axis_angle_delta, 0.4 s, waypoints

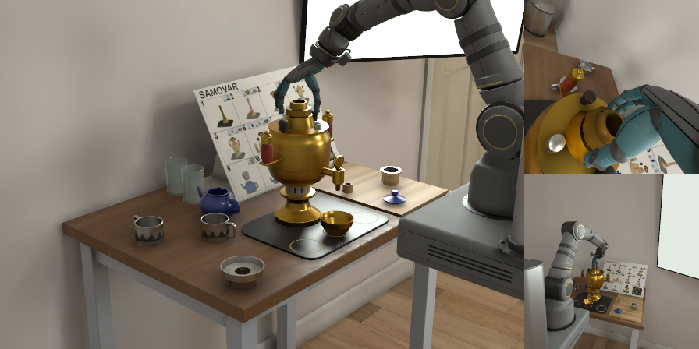R 550 25 275, 0 -2 -100, 76 65 -2, 66, tips 12 0 105, 20 79 105, 6 79 106. Base. Camera -526 1292 730, 64 -68 -35, -73 -68 -1

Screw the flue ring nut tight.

position: 0.1 0.0 0.1; rotation: 0.02 0.01 1.00 52.1; gripper: 6.6; thumb: 0.0 0.0 0.0; index: 0.0 0.0 0.0; middle: 0.0 0.0 0.0
base: 0.0 0.0 0.0
